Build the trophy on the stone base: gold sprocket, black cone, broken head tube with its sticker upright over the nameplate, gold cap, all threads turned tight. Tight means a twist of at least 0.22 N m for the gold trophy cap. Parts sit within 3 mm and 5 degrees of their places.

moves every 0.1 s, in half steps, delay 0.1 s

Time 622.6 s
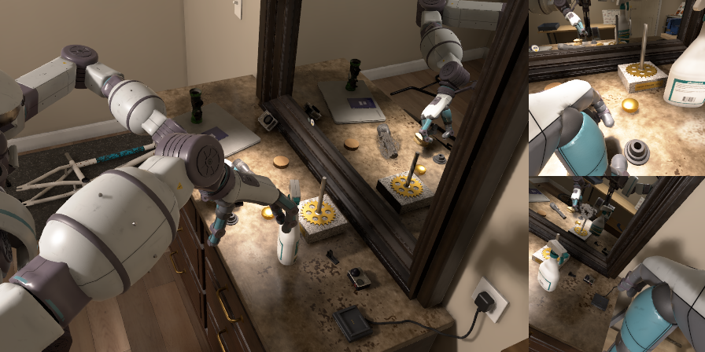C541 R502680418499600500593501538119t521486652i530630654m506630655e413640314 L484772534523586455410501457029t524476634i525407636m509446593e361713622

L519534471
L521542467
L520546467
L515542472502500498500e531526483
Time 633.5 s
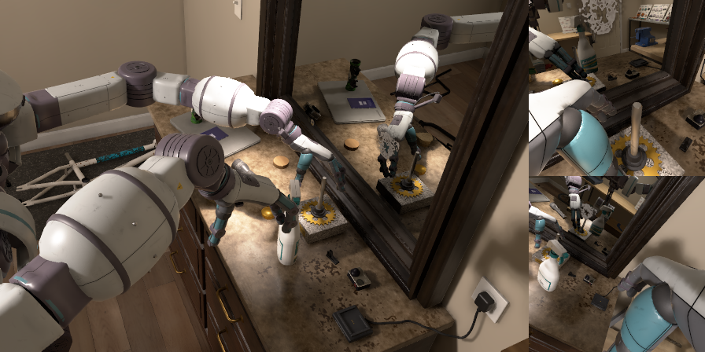C541 R502680418499600500593501538119t521486652i530630654m506630655e413640314 L554756533509587452401502484118t522513652i530374654m506375654e414707591

L468494537504504501500t500490501i500510500m500510500
L453488553506506501500t500490501i500510500m500510500e457488542
L438484573508508501500t499490500i500510500m500505500e445486552
L428482582510512502500t500489500i500504500m500505500e434484556
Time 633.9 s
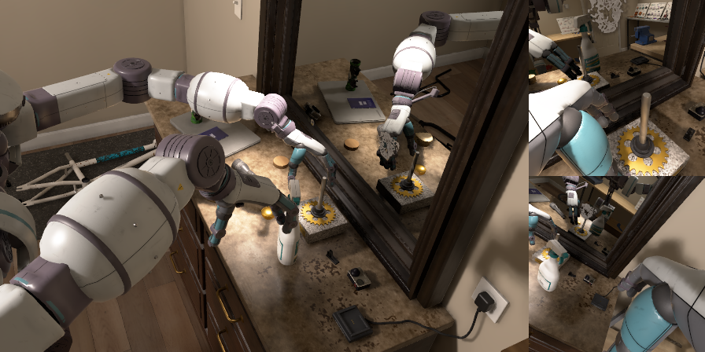C541 R503680418499600501593501538119t521486652i530630654m506630655e413640313 L547755542508589455401502487092t522501654i530388655m506389654e405705599

L424486585510512502500t500501500i500499500m500501500e430488556
L424482585510512502500t500498500i500503500m500504500e427488553
L423482587510512502500t500499500i500501500m500501500e427490549
L423482587510512502500t500496500i500502500m500502500e426490545
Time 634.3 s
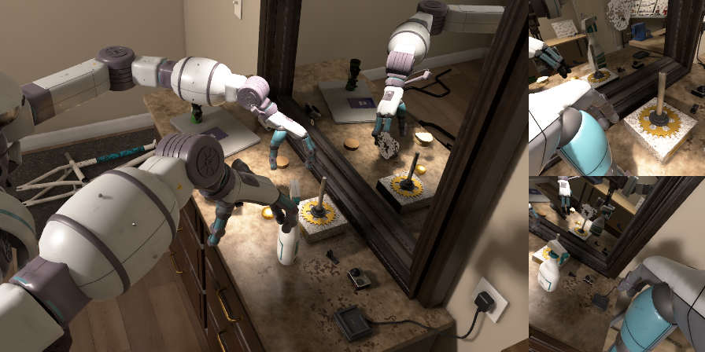C541 R502680418499600501593501538119t521486652i530630654m506630655e413640313 L531751560504592462400503495083t521495654i530392655m506392654e390703611

L423482587510512502500t500501500e427490541
L423482587512512502500t500496500i500503500m500502500e427490537
L423486587512512502500t500500499i500501500m501500500e428492533
L423482587510512502500t500500499m501500500e430492529
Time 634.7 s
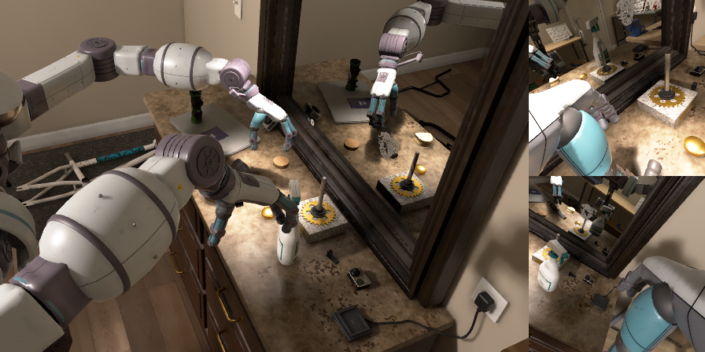C541 R502680418499600501593501538119t521486652i530630654m506630655e413640313 L515748578502595470400503503078t522492653i530394655m506393654e374701619

L424482585510512502500t500499500m500499500e427492527
L423484587510510502500e427494525
L423484587510510500500e426492523
L423484587510512500500
